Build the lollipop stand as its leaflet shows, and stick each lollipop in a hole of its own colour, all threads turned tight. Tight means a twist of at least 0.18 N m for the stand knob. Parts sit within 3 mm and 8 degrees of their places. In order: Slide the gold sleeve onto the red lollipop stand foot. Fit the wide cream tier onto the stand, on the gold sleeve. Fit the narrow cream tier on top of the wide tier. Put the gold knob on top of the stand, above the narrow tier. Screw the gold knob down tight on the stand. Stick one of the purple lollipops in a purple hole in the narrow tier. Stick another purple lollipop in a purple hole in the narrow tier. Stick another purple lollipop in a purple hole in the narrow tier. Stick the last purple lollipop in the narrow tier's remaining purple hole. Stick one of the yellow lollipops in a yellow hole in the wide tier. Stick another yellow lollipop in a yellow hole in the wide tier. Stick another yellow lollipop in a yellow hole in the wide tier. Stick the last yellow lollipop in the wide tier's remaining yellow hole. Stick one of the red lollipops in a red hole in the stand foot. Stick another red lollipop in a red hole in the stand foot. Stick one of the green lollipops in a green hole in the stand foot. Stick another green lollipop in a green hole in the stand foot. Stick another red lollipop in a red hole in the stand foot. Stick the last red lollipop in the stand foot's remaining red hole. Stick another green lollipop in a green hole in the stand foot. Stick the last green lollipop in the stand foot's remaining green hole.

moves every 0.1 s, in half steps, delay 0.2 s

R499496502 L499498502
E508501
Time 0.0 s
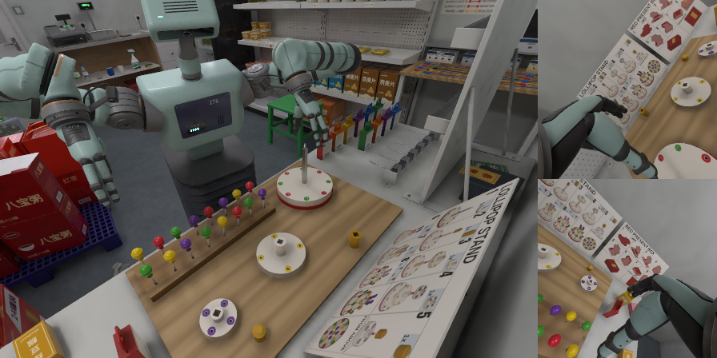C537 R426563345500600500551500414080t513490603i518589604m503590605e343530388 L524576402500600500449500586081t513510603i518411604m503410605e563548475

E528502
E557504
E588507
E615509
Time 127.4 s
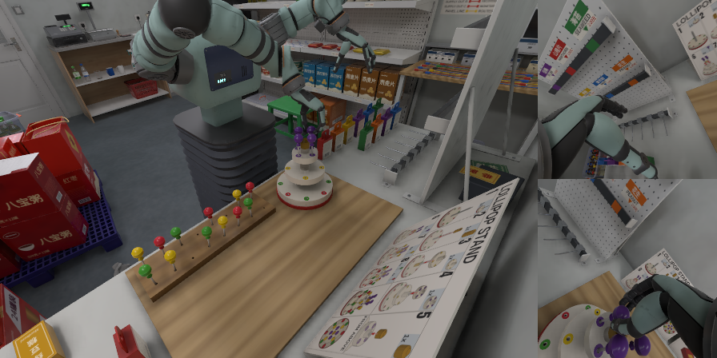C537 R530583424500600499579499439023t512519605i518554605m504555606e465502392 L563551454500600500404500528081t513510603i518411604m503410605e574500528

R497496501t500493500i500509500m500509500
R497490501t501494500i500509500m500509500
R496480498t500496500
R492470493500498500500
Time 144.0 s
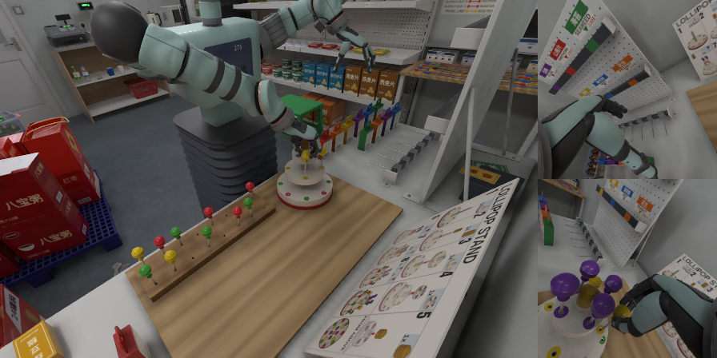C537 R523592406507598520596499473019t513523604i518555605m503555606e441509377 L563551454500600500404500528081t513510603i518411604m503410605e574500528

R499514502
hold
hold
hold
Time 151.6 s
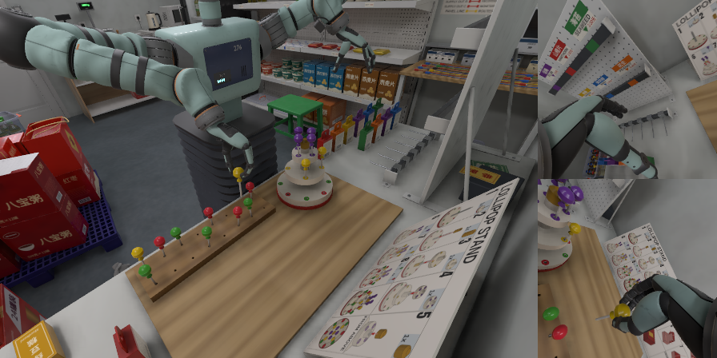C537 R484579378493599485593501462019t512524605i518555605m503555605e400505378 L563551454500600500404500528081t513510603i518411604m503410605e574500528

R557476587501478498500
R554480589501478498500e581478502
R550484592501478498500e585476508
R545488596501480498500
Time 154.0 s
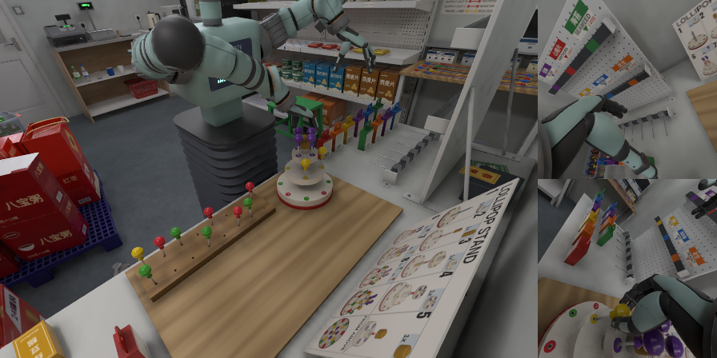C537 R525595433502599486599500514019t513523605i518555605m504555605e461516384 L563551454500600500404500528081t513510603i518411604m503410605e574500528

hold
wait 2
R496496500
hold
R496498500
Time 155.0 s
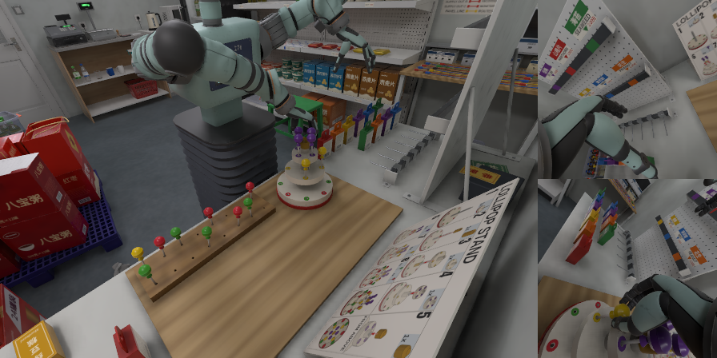C537 R525596433502599485599500514020t513523605i518555605m504555605e461517383 L563551454500600500404500528081t513510603i518411604m503410605e574500528

Re480564475
Re473598474
Re470608479
Rt501511497i499492498e472610489
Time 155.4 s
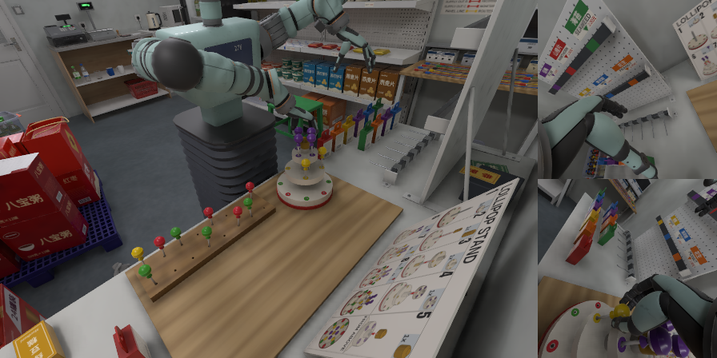C537 R525595433502599486599500514020t513523605i518555605m504555605e457529380 L563551454500600500404500528081t513510603i518411604m503410605e574500528

Rt501512497i499491498e474616502
Rt501513496i499491497e476618514
Rt501512497e478618527
Rm500497499e483618539
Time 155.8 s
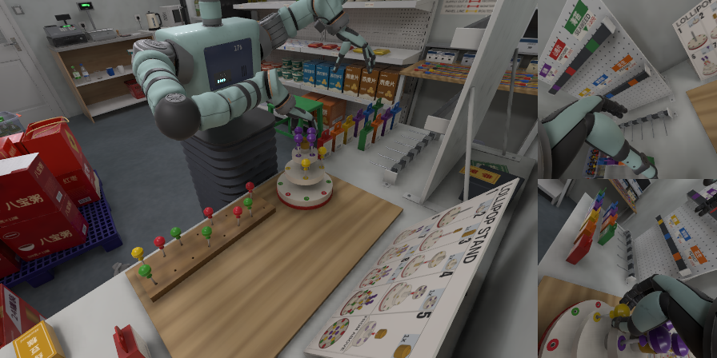C537 R525595433502599486599500514019t513523605i518555606m504555605e452553380 L563551454500600500404500528081t513510603i518411604m503410605e574500528

R497502501t501507499i500495499m500498500e487596541
R497508501t500501500i500499500m500499500e492554527
R499510502t500499500i500501500m500501500
R499510502t500499500i500502500m500502500
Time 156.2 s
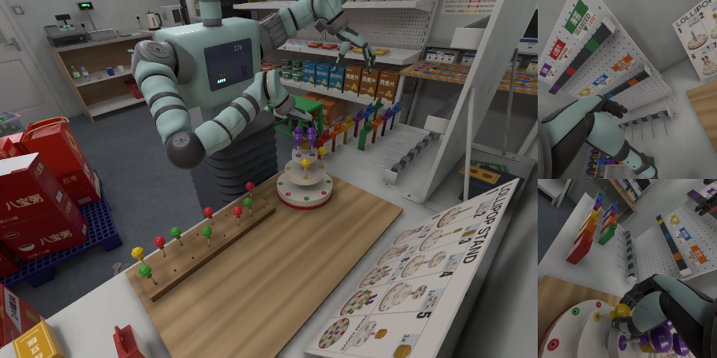C537 R525597433502599486599500514021t512522605i518556606m504555605e448573387 L563551454500600500404500528081t513510603i518411604m503410605e574500528

R499506502500500500500t500498500i500502500m500503500
Rt500498500i500503500m500503500
R497496501t500493500i500507500m500508500
R496492503t500492499i500508500m500508500
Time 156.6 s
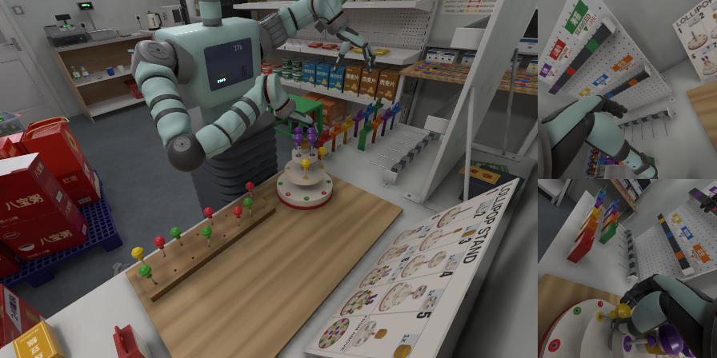C537 R525598433502599486599500514026t512520605i518558606m504559605e448574387 L563551454500600500404500528081t513510603i518411604m503410605e574500528

R496486503m500506500
R495474504
R490454506500496500500
R479432505500492500500t501500500
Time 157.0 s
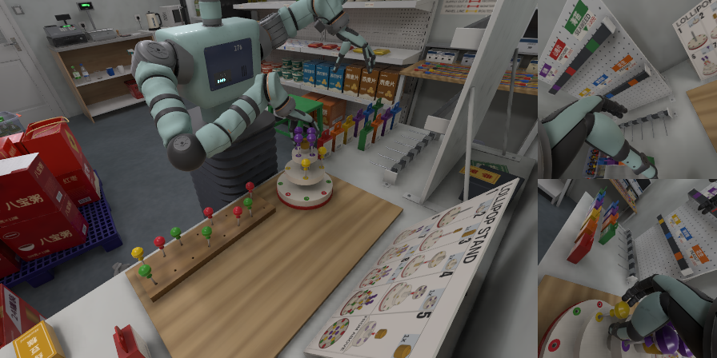C537 R524594433502599486599500515040t512513604i518566606m504566605e449572387 L563551454500600500404500528081t513510603i518411604m503410605e574500528

R469418494497490501500
R458414477497486501500
R448422458499482502500e451448461
R440442439499482502500e424470465
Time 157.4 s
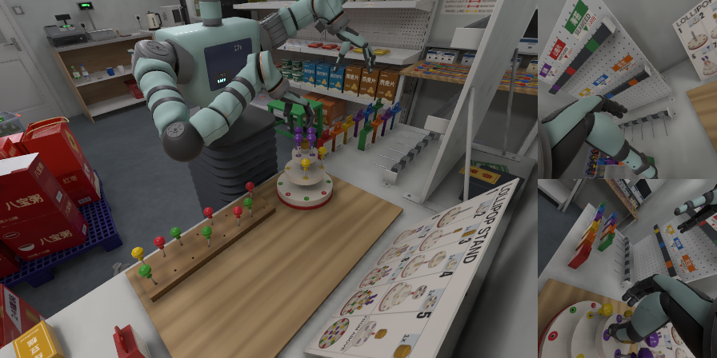C537 R518579431504599485598500522040t513513604i518566606m504566605e448560380 L563551455500600500404500528081t513510603i518411604m503410605e574500528

R433462427497482501500e403486469
R427482421496480503500e389500477
R424498422496478503500e383510492
R424508423497478501500e381514505
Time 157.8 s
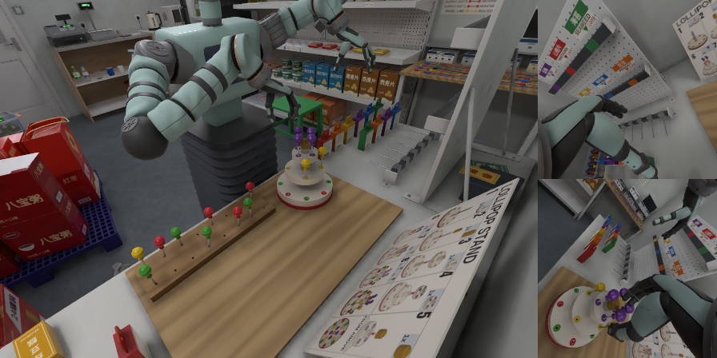C537 R504571416506598484593501536040t513513604i518566606m504566605e428556373 L563551454500600500404500528081t513510603i518411604m503410605e574500528

R423516428496478500500e384516516
R422522430495478502500e388506520
R421526431496476503500
R421530431496476503500
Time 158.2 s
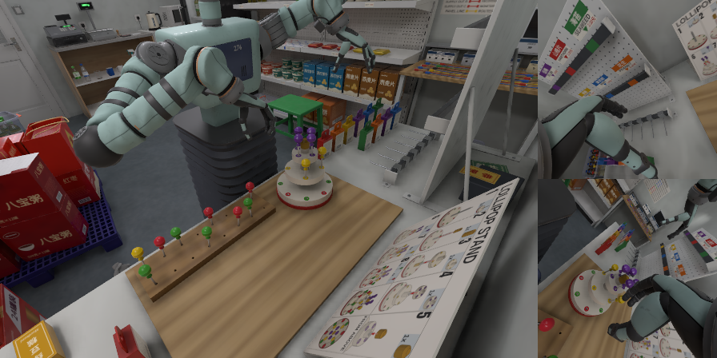C537 R488574400509598482585502552040t513513604i518566606m504566605e401559376 L563551454500600500404500528081t513510603i518411604m503410605e574500528

R420532433495476502500
R418534437496476500500e429510541
R418536438496478500500e440516542
R418538441495478502500e449512538
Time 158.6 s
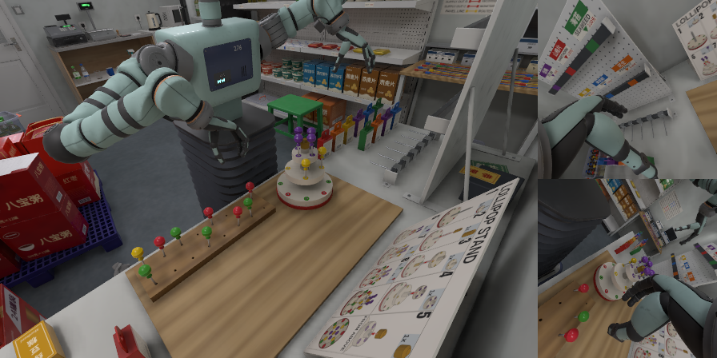C537 R470581385513598482574502567040t513513604i518566606m504566605e382561385 L563551454500600500404500528081t513510603i518411604m503410605e574500528

R417540443495478502500e458508534
R416542445495478502500e465508531
R417542447495478502500e472508526
R417542447497480501500e477504521
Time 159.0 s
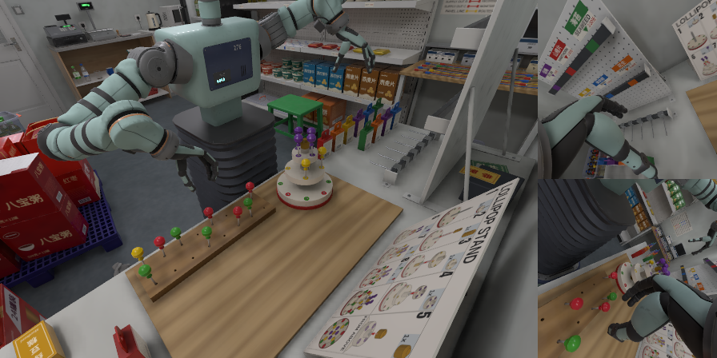C537 R450591370518597482560504580040t513513604i518566606m504566605e372564393 L563551454500600500404500528081t513510603i518411604m503410605e574500528

R414542448497480501500e483504518
R415544451495480502500e488504514
R414546453495482502500e492506510
R413546454497484501500e497506505
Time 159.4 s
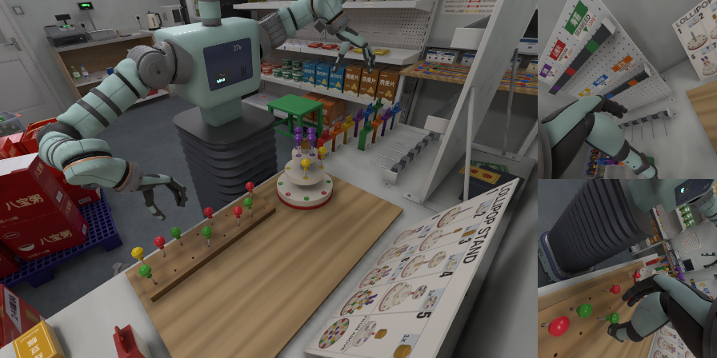C537 R434600360521596483548505588040t513513604i518566606m504566605e367565398 L563551454500600500404500528081t513510603i518411604m503410605e574500528

R422542459497486501500e502506501
R435536469497490501500e504506500
R454526479498494504500e505506498
R479512493498498504500
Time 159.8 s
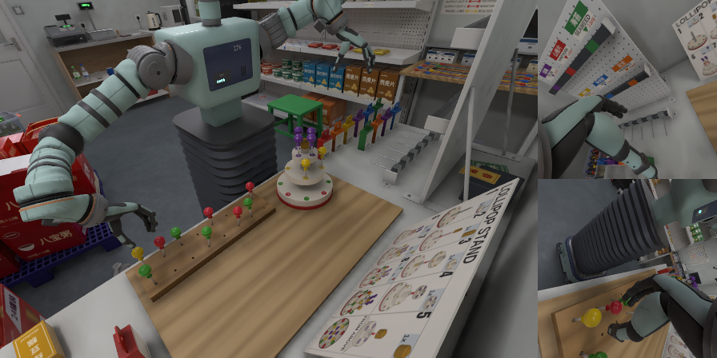C537 R418610351524596484539505592040t513513604i518566606m504566605e367567399 L563551454500600500404500528081t513510603i518411604m503410605e574500528

hold
hold
hold
hold
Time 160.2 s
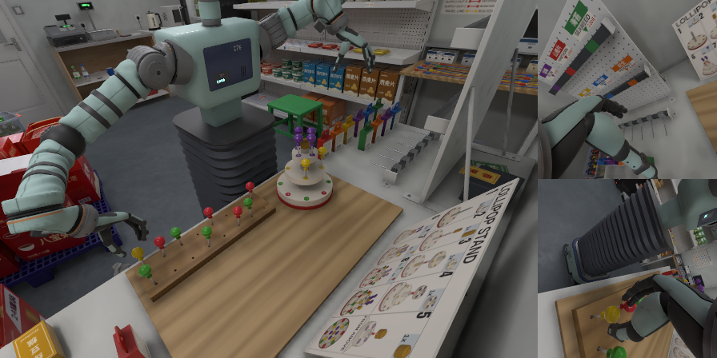C537 R415611350523596484538507592040t513513604i518566606m504566605e368567399 L563551454500600500404500528081t513510603i518411604m503410605e574500528

hold
R501496503
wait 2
R502506501501500498500t500502500i500497500m500498500
R501518498t500505500i500494500m500495500
R501522498501500498500m500495500
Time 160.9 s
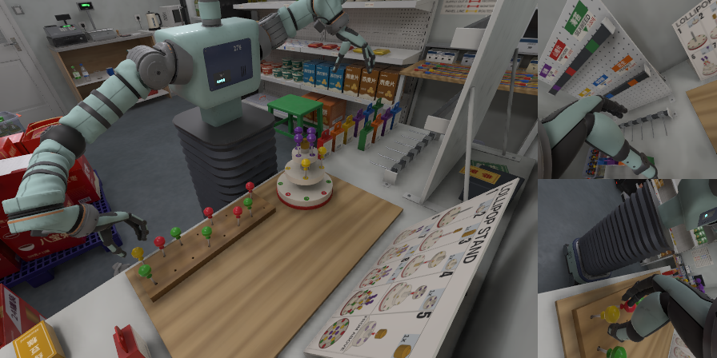C537 R415612350524596484538506592040t513513604i518565606m504566605e368568398 L563551454500600500404500528081t513510603i518411604m503410605e574500528

R500520500t500504500i500494500m500495500
R499510502t500504500i500494500m500495500
R500500504t500504500i500494500m500495500
Rt500504500i500494500m500495500
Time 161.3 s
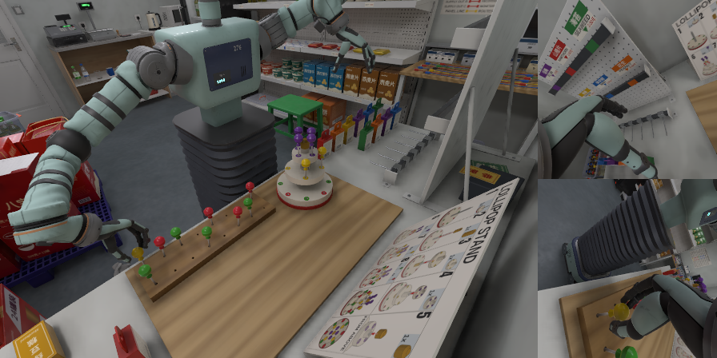C537 R415617349524596485538505592028t513518604i518558606m504559605e370570398 L563551454500600500404500528081t513510603i518411604m503410605e574500528

Rt500504500i500494500m500495500
Rt500499500i500499500m500495500
R502496501502498501500m500495500
R505496496507498504500t500503500i500496499m500499500
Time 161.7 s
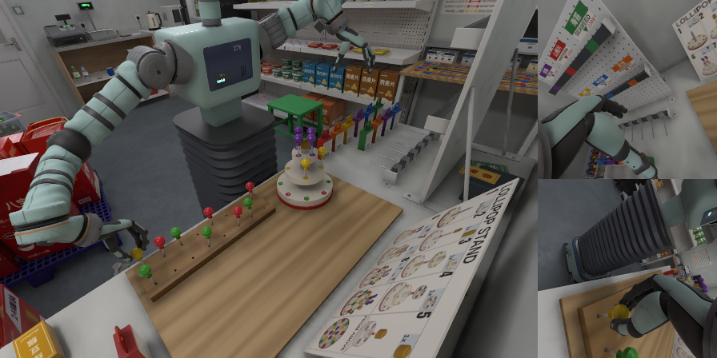C537 R416617349524596485538505593022t513519605i518554606m504553606e370570399 L563551454500600500404500528081t513510603i518411604m503410605e574500528

R504492493512500507500t500509498i499493498m500500499
R503474495511502506500t500510498
R503454499504500502500t500510498i499493498m500499499
R509434505500498500500t501509498m500497499
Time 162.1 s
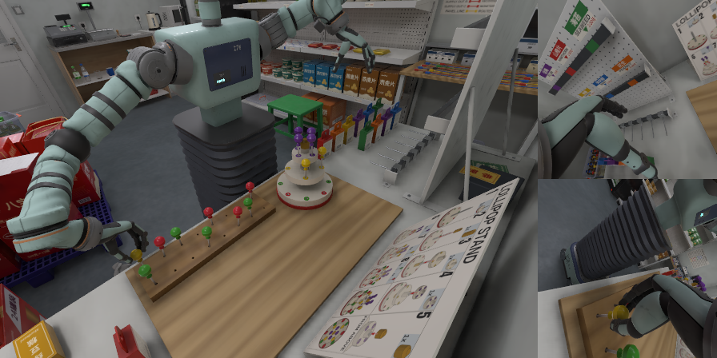C537 R416615348521597492537500593020t513520605i518553606m504554605e372567394 L563551454500600500404500528081t513510603i518411604m503410605e574500528

R518418510498494499500
R534414517500492500500t502510498i500492498
R552416526501490498500t502511498
R566426539501490498500t502512497i500491497m500497499
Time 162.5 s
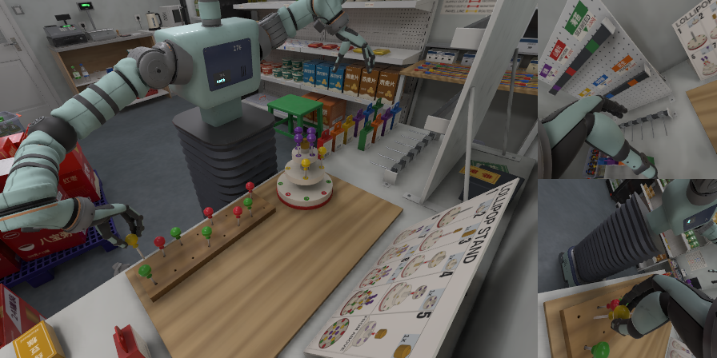C537 R420599349521598492534501594020t512520604i518552606m504553605e370556391 L563551454500600500404500528081t513510603i518411604m503410605e574500528

R571440549501488498500
R577454559501488498500t501512497e521496482
R580466562501488498500e529510481
R582478566501486498500
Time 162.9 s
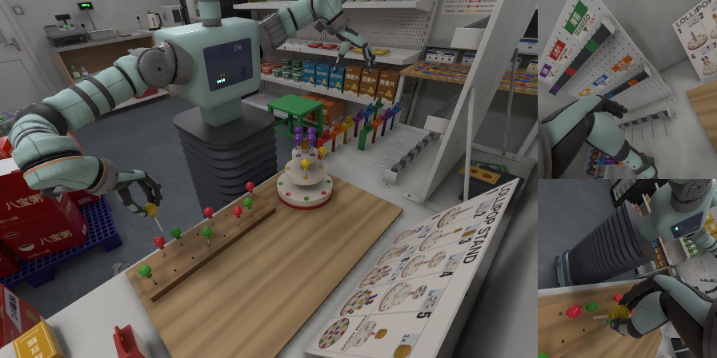C537 R436586359521597494526501597019t513521604i518552606m503553605e372550388 L563551454500600500404500528081t513510603i518411604m503410605e574500528

R584484567501486498500
R583490569501486498500
R583494569501486498500
R582498571501486498500
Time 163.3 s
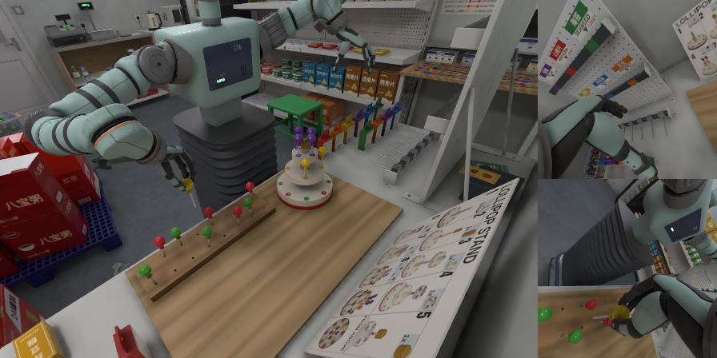C537 R454583373521598496515501599019t512521604i518552606m503553605e381553383 L563551454500600500404500528081t513510603i518411604m503410605e574500528

R582500571501486498500e573538479
R582504571502486496500e582542484
R582506571501486498500e587538487
R582508571499486497500
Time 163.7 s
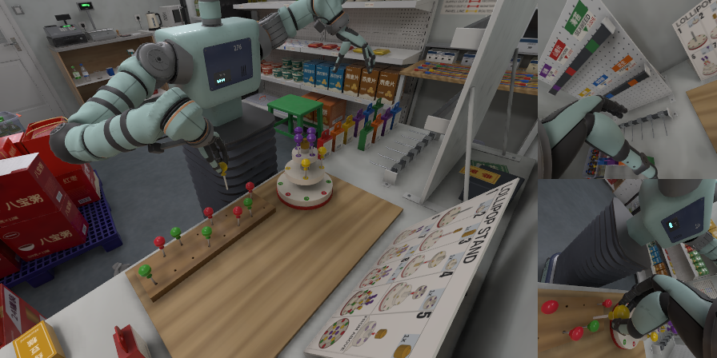C537 R475584390522598500503500600019t512521604i518552606m503553605e397560378 L563551454500600500404500528081t513510603i518411604m503410605e574500528

R582510571499488497500
R582510571501488498500t503512497
R579512571501488498500
R579514571499490497500e596532521
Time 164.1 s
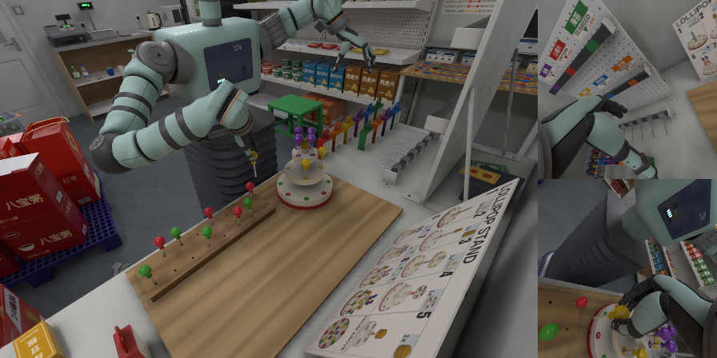C537 R491586403521598501494500600019t512521604i519552606m503553605e418566377 L563551454500600500404500528081t513510603i518411604m503410605e574500528

R577516568499490497500
R566514559499492497500
R550512546
R525506525502498496500
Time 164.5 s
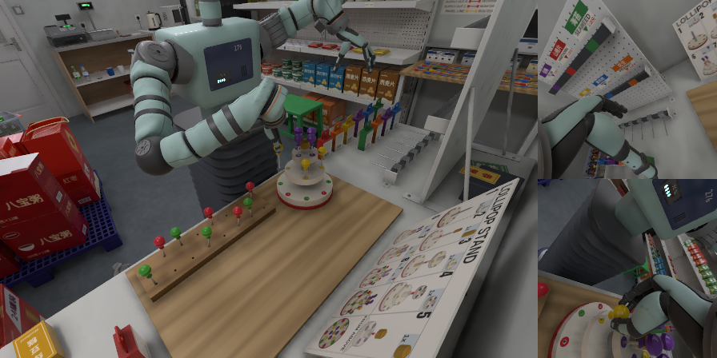C537 R507590418521598503487500599019t513521604i519552606m503553605e437571381 L563551454500600500404500528081t513510603i518411604m503410605e574500528

R507500508
hold
R497496501498500499500
hold
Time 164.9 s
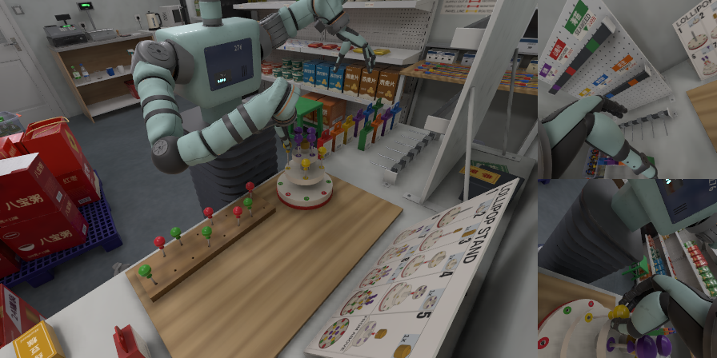C537 R510591421522597504486500599019t513521604i519552606m503553605e440572383 L563551454500600500404500528081t513510603i518411604m503410605e574500528

R499498502
R497502501
R495504497
R495506497
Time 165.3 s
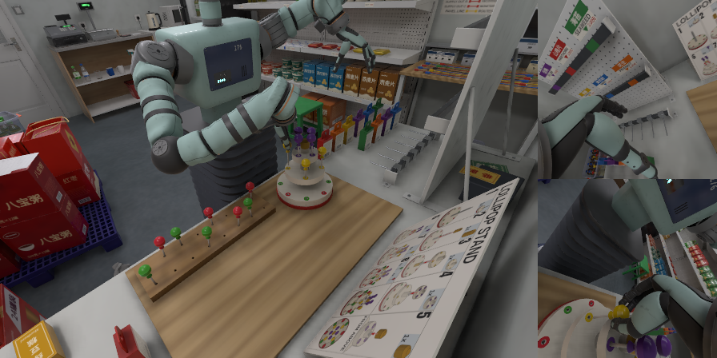C537 R510592421522597503486500599019t513521604i519552606m503553605e440572383 L563551454500600500404500528081t513510603i518411604m503410605e574500528

R497508501
R499510502
R499510502
R497506501
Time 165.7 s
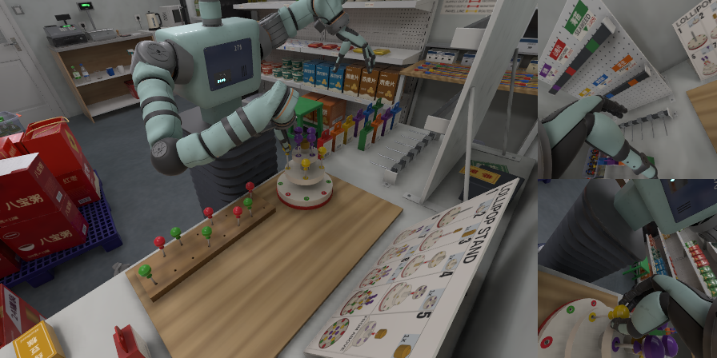C537 R510594420522597503486500599019t513521604i519552606m503553605e440574384 L563551454500600500404500528081t513510603i518411604m503410605e574500528

R497500501
hold
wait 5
R496504500t500506499i499495499m500498500
R496510500t500501500i500499500m500499500
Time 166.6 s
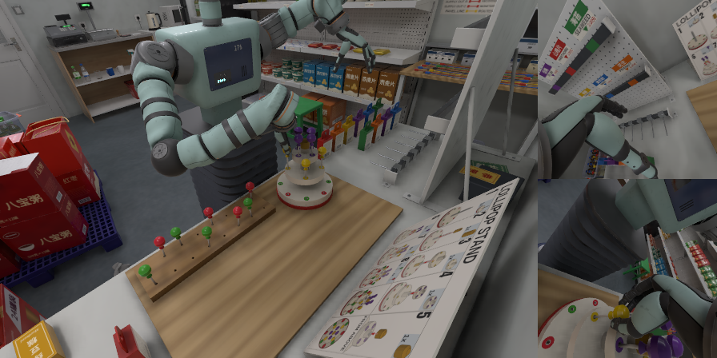C537 R510595420522597503486500599019t513521604i519552606m503553605e439574384 L563551454500600500404500528081t513510603i518411604m503410605e574500528

R497510501t500499500i500501500m500501500
R499508502t500498500i500501500m500502500
Rt500498500i500502500m500503500
Rt500498500i500503500m500503500
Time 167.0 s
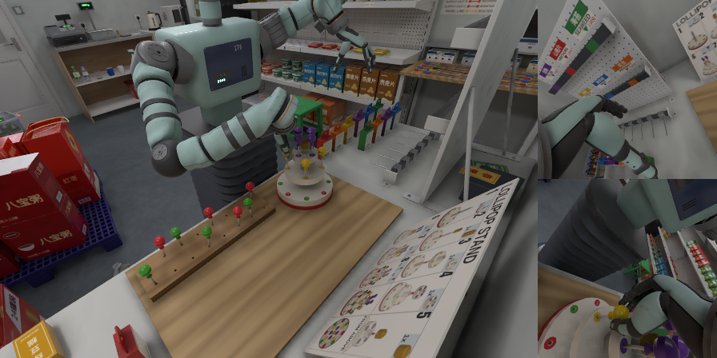C537 R510598420522597503486500599022t513519605i519554606m503554606e439576385 L563551454500600500404500528081t513510603i518411604m503410605e574500528

R497494501t500493500i500511500m500509500
R496490500i500511500m500510500
R491484500t500496500i499508499
R485482498502502501500t500499500e493496496
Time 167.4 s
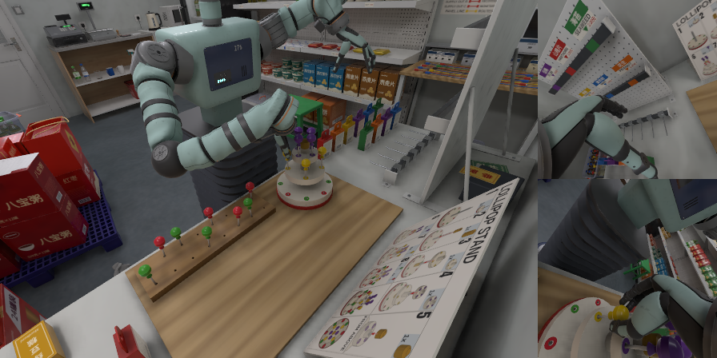C537 R510597420522597503486500599036t513514605i519563606m503562606e438576385 L563551454500600500404500528081t513510603i518411604m503410605e574500528

R468492496503510504500e472504496
R450506491501516507500e448510494
R441516483501522510500
R437522477505528512500
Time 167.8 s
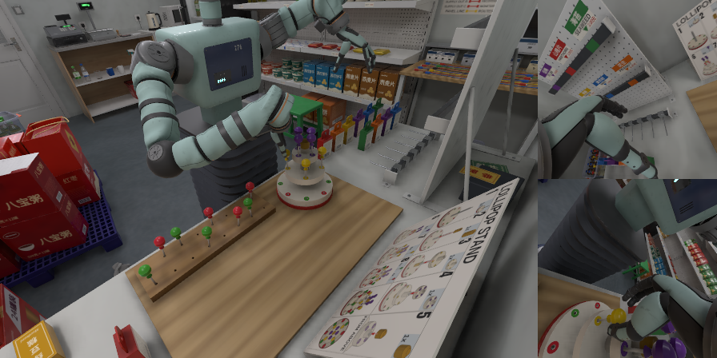C537 R505596419521598503491499600040t513512605i518565605m503566606e432576383 L563551454500600500404500528081t513510603i518411604m503410605e574500528

R442528473505530512500
R450530470505530512500
R452534467506530510500
R452536467506528510500
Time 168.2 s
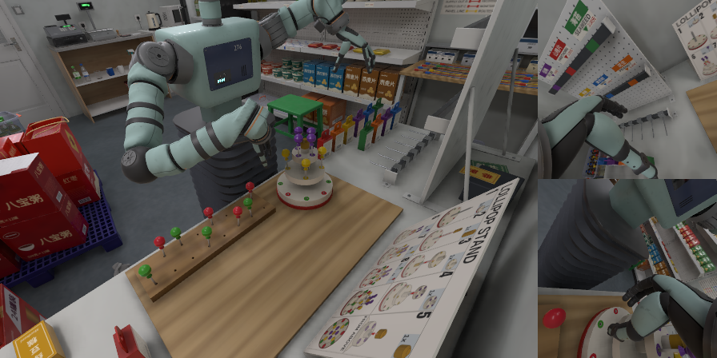C537 R492602414513599502513496599040t513513605i518566605m503566606e415578384 L563551454500600500404500528081t513510603i518411604m503410605e574500528

R458534472504522509500e449512518
R466528479503516506500e464512516
R481514489
hold
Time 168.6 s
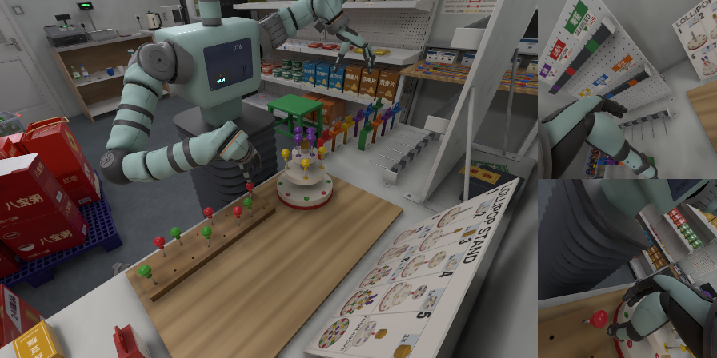C537 R481610406506600505533493594040t513513605i518566605m503566606e402581387 L563551454500600500404500528081t513510603i518411604m503410605e574500528

hold
hold
hold
R500510504498500499500t500504500i500497500m500496500
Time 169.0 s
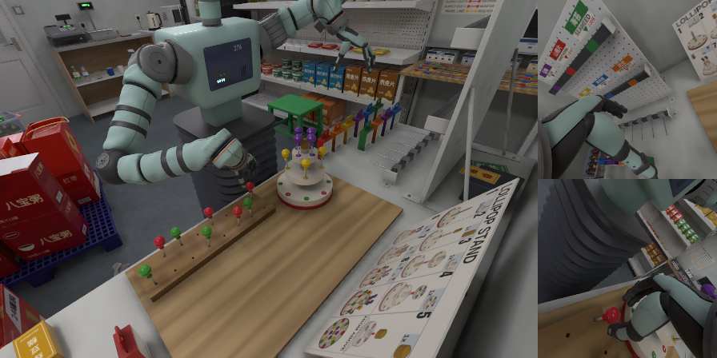C537 R480611406506600505534494594040t513513605i518566605m503566606e402581387 L563551454500600500404500528081t513510603i518411604m503410605e574500528

R499522506496500500500t500506500i500495500m500494500
R499524506t500506500
R500520504t500505500i500495500m500494500
R498512504t500505500i500495500m500494500
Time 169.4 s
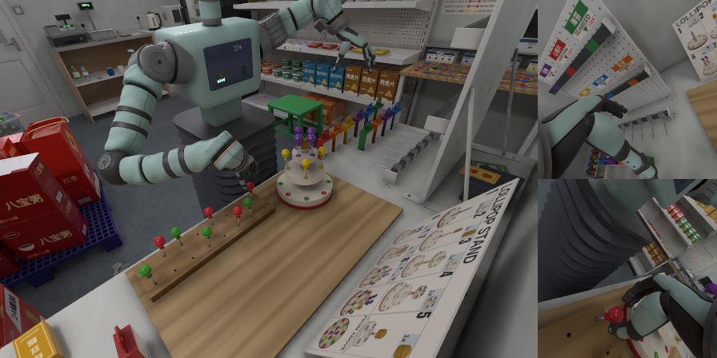C537 R480614406506600503534495594033t513516605i518562605m503562606e402583389 L563551454500600500404500528081t513510603i518411604m503410605e574500528

Rt500504500m500494500
Rt500505500i500495500m500494500
Rt500503500i500495500
Rt499500499m500499499
